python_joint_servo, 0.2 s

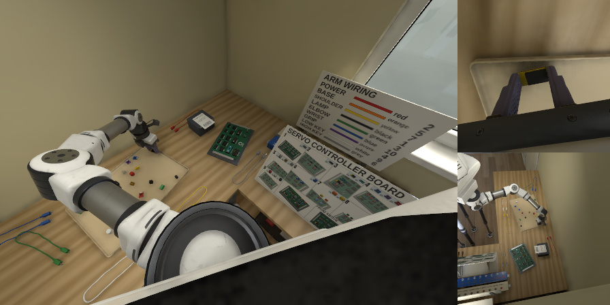R joints -54 94 118 70 76 66 26, 807 246 32, 0 1 -100, -60 -80 -1, 37. Torso joints 688. Base. Head -15 55. Camera 240 -19 689, 56 -15 -82, -26 -97 0
arm.servo_j([-0.949, 1.640, 2.059, 1.214, 1.325, 1.145, 0.451])
arm.gripper.move(0.037)
torso.move(0.688)
base.move(0.000, 0.000, 0.000)
head.move(-0.262, 0.959)

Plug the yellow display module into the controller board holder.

arm.servo_j([-0.953, 1.653, 2.052, 1.223, 1.319, 1.155, 0.449])
arm.gripper.move(0.001)
